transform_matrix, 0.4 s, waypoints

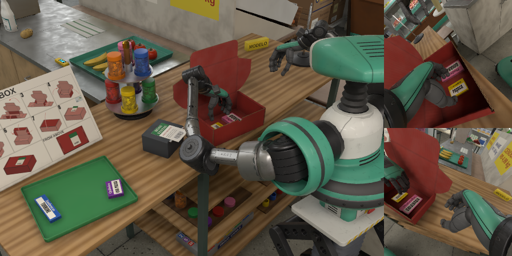R 529 -231 1085, -6 34 -94, 98 17 0, 33, tips 15 23 124, 21 71 126, 4 71 125, -12 71 122, -27 73 109. L 546 43 971, -6 0 -100, -6 100 0, 59, tips 15 -10 124, 21 -83 125, 4 -85 126, -13 -85 122, -27 -86 109. Base. Camera -465 850 1820, 68 -46 -58, -56 -83 -1
right matrix: -0.163 0.985 -0.060 0.529 0.924 0.173 0.342 -0.231 0.347 0.001 -0.938 1.085; gripper: 0.033; thumb: 0.015 0.023 0.124; index: 0.021 0.071 0.126; middle: 0.004 0.071 0.125; ring: -0.012 0.071 0.122; little: -0.027 0.073 0.109
left matrix: -0.997 -0.055 -0.059 0.546 -0.055 0.998 -0.003 0.043 0.059 0.000 -0.998 0.971; gripper: 0.059; thumb: 0.015 -0.010 0.124; index: 0.021 -0.083 0.125; middle: 0.004 -0.085 0.126; ring: -0.013 -0.085 0.122; little: -0.027 -0.086 0.109
base: 0.000 0.000 0.000

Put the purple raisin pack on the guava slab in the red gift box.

right matrix: -0.162 0.985 -0.060 0.529 0.924 0.173 0.342 -0.231 0.347 0.000 -0.938 1.085; index: 0.021 0.072 0.126
left matrix: -0.971 -0.234 -0.057 0.539 -0.234 0.972 -0.012 0.110 0.058 0.001 -0.998 1.008; gripper: 0.082; thumb: 0.015 0.004 0.124; index: 0.021 -0.097 0.125; middle: 0.004 -0.098 0.126; ring: -0.013 -0.098 0.122; little: -0.027 -0.095 0.106
